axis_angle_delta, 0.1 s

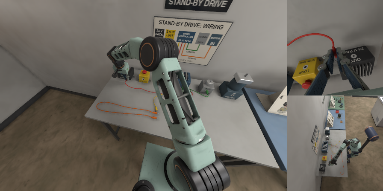R 552 452 90, 34 2 -94, -3 100 1, 10. Base. Camera -7 155 642, 59 16 -79, 25 -97 0

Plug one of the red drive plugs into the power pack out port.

position: 0.2 0.5 -0.1; rotation: 0.04 0.07 -1.00 1.4; gripper: 0.0
